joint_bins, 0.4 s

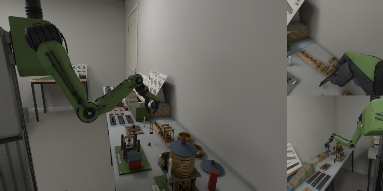R joints 17 10 104 -85 16, 564 -234 192, 2 0 -100, 96 -27 2, 7, tips 15 31 124, 15 61 125, 6 44 66, -10 38 58. Torso joints 830. Base. Camera 34 -926 524, 54 80 -26, 83 -55 3

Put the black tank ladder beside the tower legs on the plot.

96 132 172 109 138 0 128 128 128 128 128 128 128 128 128 128 128 128 128 128 128 128
